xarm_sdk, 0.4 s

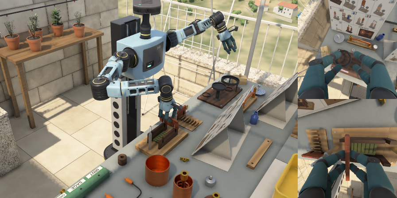R 422 -258 136, -1 22 -98, -1 -98 -22, 4, tips 19 -10 130, 19 10 130, -19 10 130, -19 -10 130. L 440 387 323, 51 21 -83, 31 -95 -5, 28, tips 19 22 131, 19 -22 131, -19 -22 131, -19 22 131. Base. Camera 1090 -1294 1008, -52 67 -53, 78 62 3
right.set_servo_cartesian([422.4, -257.8, 136.4, -167.3, 0.5, -0.3])
right.set_gripper_position(29)
right.move_thumb(18.8, -9.8, 130.1)
right.move_index(18.6, 10.2, 130.3)
right.move_middle(-18.6, 10.2, 130.3)
right.move_ring(-18.6, -9.8, 130.3)
left.set_servo_cartesian([440.1, 387.3, 322.7, -176.6, -33.5, 16.0])
left.set_gripper_position(210)
left.move_thumb(18.6, 21.8, 130.9)
left.move_index(18.6, -22.0, 131.1)
left.move_middle(-18.6, -22.0, 131.1)
left.move_ring(-18.6, 22.0, 131.1)
base.move(0.0, 0.0, 0.0)

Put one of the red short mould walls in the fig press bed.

right.set_servo_cartesian([422.1, -247.7, 130.9, -177.0, 0.5, -0.4])
right.set_gripper_position(0)
right.move_thumb(18.7, 5.2, 123.0)
right.move_index(18.6, -14.3, 116.8)
right.move_middle(-18.6, -14.3, 116.8)
right.move_ring(-18.6, 14.2, 117.3)
left.set_servo_cartesian([440.3, 387.5, 322.6, -176.6, -33.5, 16.0])
left.set_gripper_position(211)
left.move_thumb(18.6, 22.5, 131.0)
left.move_index(18.6, -21.7, 130.6)
left.move_middle(-18.6, -21.7, 130.6)
left.move_ring(-18.6, 21.7, 130.6)
base.move(0.1, -0.1, 0.0)
